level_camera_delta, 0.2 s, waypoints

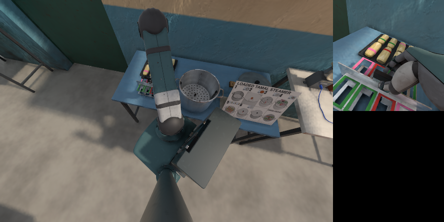R -129 752 615, -40 91 11, 26 0 97, 22, tips 16 27 124, 21 65 125, 4 63 125. Base. Head -51 66. Camera 890, 0 91 41, 100 0 0

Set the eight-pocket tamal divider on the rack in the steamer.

R500500500500500500493t500503500i500496500m500495500 B500500500
